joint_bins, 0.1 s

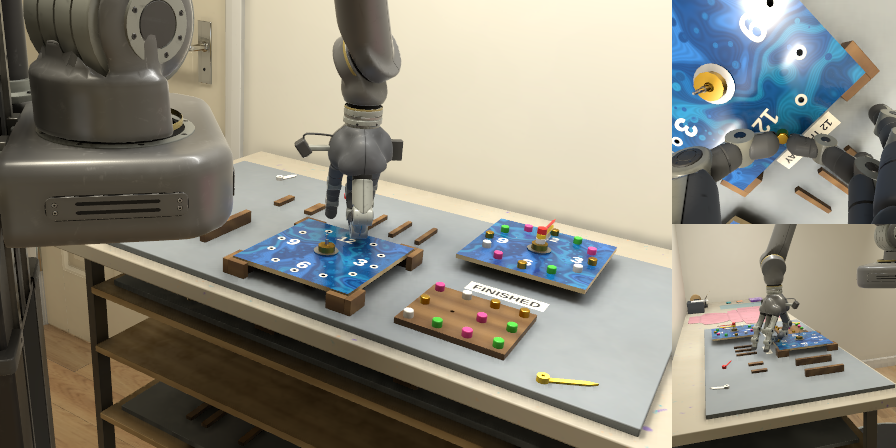R joints -39 42 4 115 -13 27 -39, 414 319 47, 0 0 -100, 17 98 0, 6, tips 0 -17 157, 30 97 175, 0 13 159, -30 96 175. Torso joints 821. Base. Camera 70 -727 487, 27 89 -36, 96 -26 6

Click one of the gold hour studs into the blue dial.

128 125 128 129 128 130 127 15 128 127 128 128 128 128 128 129 127 128 128 128 128 128 128 128
